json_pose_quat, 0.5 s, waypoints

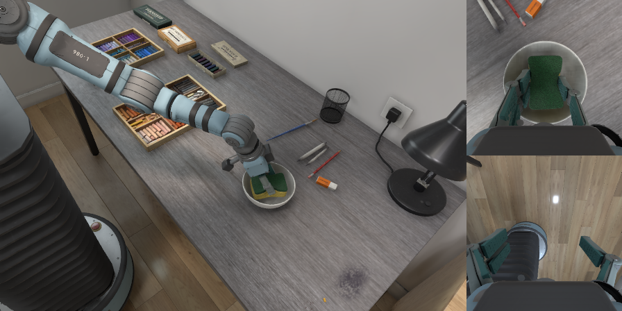R 454 -212 840, 0 0 -100, 0 -100 0, 120. L 461 594 814, 22 36 -91, 84 -54 -1, 50. Camera 794 138 1567, -47 44 -76, 64 76 5
{"right": {"position": [0.454, -0.212, 0.840], "rotation": [0.000, 1.000, 0.000, 0.000], "gripper": 0.120}, "left": {"position": [0.461, 0.594, 0.814], "rotation": [0.106, -0.858, -0.467, -0.188], "gripper": 0.050}}

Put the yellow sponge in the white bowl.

{"left": {"position": [0.461, 0.594, 0.799], "rotation": [0.106, -0.857, -0.467, -0.190], "gripper": 0.048}}
